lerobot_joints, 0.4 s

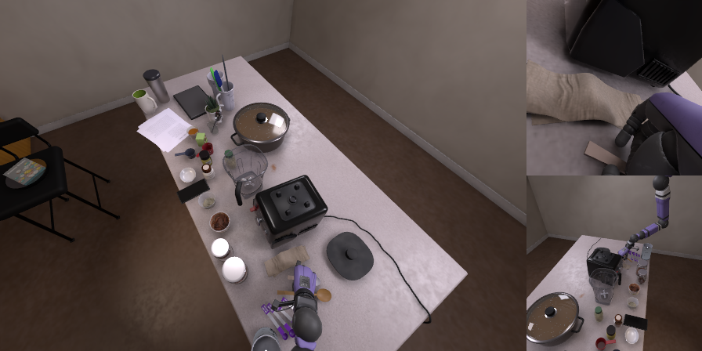R joints 36 -28 111 -2 -44 0, 258 -159 -4, 4 -2 -100, 83 -56 4, 7, tips 17 29 104, 18 66 105, 6 37 87, -9 31 78, -18 32 71. Torso joints 569. Base. Camera 263 -24 842, 47 -18 -86, -36 -93 0
{"j1.pos": 35.8, "j2.pos": -27.9, "j3.pos": 111.2, "j4.pos": -2.0, "j5.pos": -44.0, "j6.pos": -0.1, "grip.pos": 8, "thumb_x.pos": 17.2, "thumb_y.pos": 28.9, "thumb_z.pos": 103.8, "index_x.pos": 17.7, "index_y.pos": 66.2, "index_z.pos": 104.9, "middle_x.pos": 6.5, "middle_y.pos": 36.5, "middle_z.pos": 86.8, "ring_x.pos": -8.8, "ring_y.pos": 31.2, "ring_z.pos": 78.5, "little_x.pos": -18.4, "little_y.pos": 31.8, "little_z.pos": 70.6, "t1.pos": 568.7, "forward.pos": 0.0, "left.pos": 0.0, "turn_left.pos": 0.0}

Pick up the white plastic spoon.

{"j1.pos": 35.8, "j2.pos": -27.8, "j3.pos": 111.1, "j4.pos": -2.0, "j5.pos": -44.0, "j6.pos": -0.1, "grip.pos": 0, "thumb_x.pos": 17.2, "thumb_y.pos": 33.5, "thumb_z.pos": 103.8, "index_x.pos": 18.7, "index_y.pos": 61.2, "index_z.pos": 103.9, "middle_x.pos": 6.4, "middle_y.pos": 35.9, "middle_z.pos": 86.4, "ring_x.pos": -8.8, "ring_y.pos": 31.1, "ring_z.pos": 78.4, "little_x.pos": -18.0, "little_y.pos": 32.0, "little_z.pos": 71.1, "t1.pos": 568.4, "forward.pos": 0.0, "left.pos": 0.1, "turn_left.pos": 0.0}
